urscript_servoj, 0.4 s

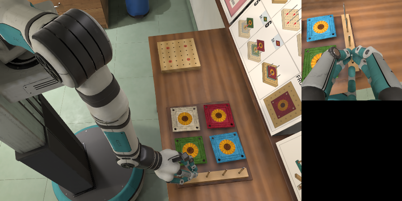R joints 63 64 114 -38 -49 145, 407 -425 908, 70 -33 -64, -72 -31 -62, 24, tips 0 -13 147, 13 -5 147, 6 7 147, -23 31 147, -9 -4 147. Torso joints 888. Camera 242 -611 1755, 14 51 -85, 93 -37 -6
servoj([1.1030, 1.1237, 1.9977, -0.6698, -0.8633, 2.5306])
rq_move(216)
set_thumb([0.000, -0.013, 0.147])
set_index([0.013, -0.005, 0.147])
set_middle([0.006, 0.007, 0.147])
set_ring([-0.023, 0.031, 0.147])
set_little([-0.009, -0.004, 0.147])
set_torso([0.888])

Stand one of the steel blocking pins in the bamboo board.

servoj([0.9641, 1.0374, 2.1414, -0.5884, -0.9066, 2.4892])
rq_move(240)
set_index([0.012, -0.003, 0.146])
set_middle([0.002, 0.002, 0.144])
set_ring([-0.022, 0.031, 0.147])
set_little([-0.002, -0.002, 0.143])
